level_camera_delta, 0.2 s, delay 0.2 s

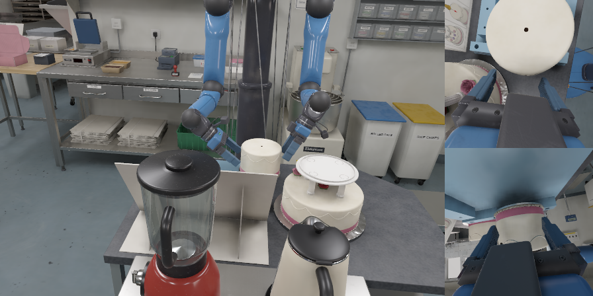R 74 595 1140, 78 62 -8, 11 0 99, 94. L 254 569 1120, -47 87 -15, 10 22 97, 92. Base. Camera 696, 1 44 90, 100 -3 0

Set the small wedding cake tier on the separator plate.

R497557500499500487500 L500500500 B500500500
